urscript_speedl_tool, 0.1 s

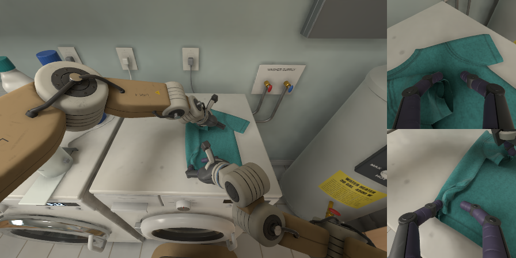R 16 456 277, -36 70 61, 86 0 51, 32, tips 0 -24 146, 0 24 146. L 95 455 479, 47 71 53, 75 0 -67, 32, tips 0 24 146, 0 -24 146. Base. Head 3 46. Camera 477, 0 72 69, 100 0 0

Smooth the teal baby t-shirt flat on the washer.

speedl(in_tool([-0.015, 0.029, -0.015, 0.00, 0.00, 0.00]), a=5) # right
rq_move(191) # right
set_thumb([0.000, 0.000, 0.000]) # right
set_index([0.000, 0.000, 0.000]) # right
speedl(in_tool([0.013, 0.023, 0.017, -0.11, 0.09, 0.09]), a=5) # left
rq_move(191) # left
set_thumb([0.000, 0.000, 0.000]) # left
set_index([0.000, 0.000, 0.000]) # left
set_base([0.000, 0.000, 0.00])
set_head([0.00, 0.00])
